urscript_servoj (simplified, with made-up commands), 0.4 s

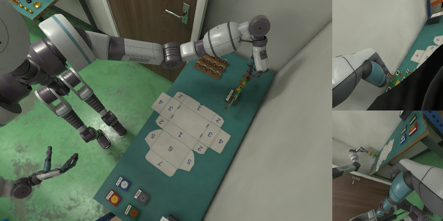R joints -6 80 -30 120 164 -46 -38, 236 -209 85, -56 83 -3, 81 53 -26, 119, tips 21 -14 152, 30 130 154, 6 130 155. L joints 63 48 31 64 48 -101 -53, 648 821 292, 6 -2 -100, -95 31 -6, 0, tips 27 -49 153, 24 -72 157, 9 -56 78. Torso joints 481. Base. Camera 739 139 1183, -26 22 -94, 67 75 0
right: servoj([-0.1037, 1.3972, -0.5301, 2.0920, 2.8592, -0.8017, -0.6712])
right: rq_move(0)
right: set_thumb([0.021, -0.014, 0.152])
right: set_index([0.030, 0.130, 0.154])
right: set_middle([0.006, 0.130, 0.155])
left: servoj([1.0942, 0.8405, 0.5442, 1.1145, 0.8423, -1.7641, -0.9195])
left: rq_move(255)
left: set_thumb([0.027, -0.049, 0.153])
left: set_index([0.024, -0.072, 0.157])
left: set_middle([0.009, -0.056, 0.078])
set_torso([0.481])
set_base([0.000, 0.000, 0.0000])

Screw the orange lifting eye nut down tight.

right: servoj([-0.1052, 1.3980, -0.5295, 2.0919, 2.8609, -0.8023, -0.6734])
left: servoj([1.0931, 0.8405, 0.5442, 1.1168, 0.8448, -1.7724, -0.9183])
left: rq_move(248)
left: set_thumb([0.026, -0.040, 0.153])
left: set_index([0.023, -0.080, 0.156])
left: set_middle([0.009, -0.055, 0.081])
set_base([0.000, 0.000, 0.0001])
